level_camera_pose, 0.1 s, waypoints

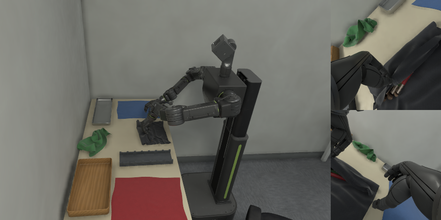R -38 980 1550, -36 90 -25, -89 -41 -20, 60, tips 13 3 105, 18 75 105, 3 76 105, -10 76 102, -23 75 92. L -50 1020 1373, 21 97 7, 97 -22 14, 0, tips 11 -32 105, 14 -43 105, 3 -40 106, -11 -38 102, -23 -40 92. Base. Camera 1069, 4 52 85, 100 -7 0
R491745637464590475411459480060t500500500i500500500m500500500r500500500l500500500 L488755593521597507597478514000t500500500i500500500m500500500r500500500l500500500 B500500500

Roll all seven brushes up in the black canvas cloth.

R490745637464590475411459481061t499500499l499503499 L490753594513599506598486514001t504479491i502511496m502507496r500499500l500499500 B500501500
